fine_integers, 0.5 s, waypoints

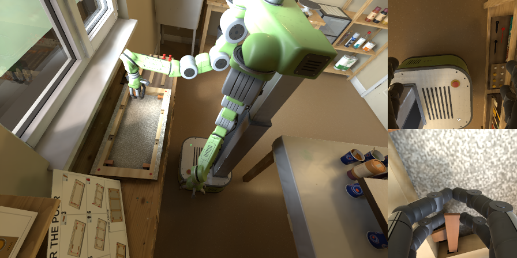R 537 -117 815, -10 3 -99, 28 96 0, 0, tips 18 -6 146, 18 7 146, -18 16 147, -18 -17 147. L 148 349 572, 0 0 -100, 99 -11 0, 126, tips 18 74 147, 18 -74 147, -18 -74 147, -18 74 147. Base. Camera 276 654 1636, -9 -57 -82, -99 -5 14
53735,-11745,81539,-4289,-30065,-287,0,1842,-598,14608,1842,702,14615,-1842,1617,14695,-1842,-1739,14680,14809,34857,57181,-23425,-20908,-1,12610,1842,7399,14658,1842,-7407,14654,-1842,-7406,14654,-1842,7407,14654,0,0,0

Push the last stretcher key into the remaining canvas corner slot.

54020,-11799,81584,-4287,-30095,-290,3,1842,-325,14490,1842,374,14425,-1842,1067,14536,-1842,-1193,14529,14803,34861,57183,-23433,-20914,11,12610,1842,7400,14657,1842,-7408,14653,-1842,-7409,14653,-1842,7408,14653,-4,-24,-3
